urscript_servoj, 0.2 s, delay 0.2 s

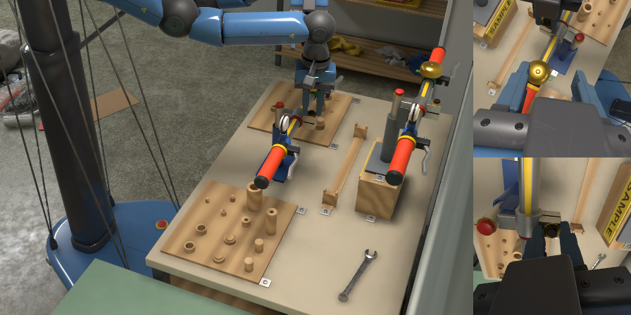R joints -20 53 40 0 -93 -89, 673 -3 206, 0 0 -100, 95 32 0, 23. L joints 4 28 96 39 -108 -58, 610 119 307, 20 -59 -78, -95 -32 0, 58. Torso joints 836. Base. Camera 1016 -1218 1088, -32 70 -64, 91 40 -1
servoj([-0.3458, 0.9166, 0.7048, -0.0036, -1.6213, -1.5537]) # right
rq_move(193) # right
servoj([0.0714, 0.4854, 1.6708, 0.6824, -1.8811, -1.0119]) # left
rq_move(98) # left
set_torso([0.836])
set_base([0.000, 0.000, 0.0000])

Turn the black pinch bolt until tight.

servoj([-0.3454, 0.9118, 0.7125, -0.0027, -1.6229, -2.2782]) # right
rq_move(255) # right
set_base([0.000, 0.000, -0.0002])
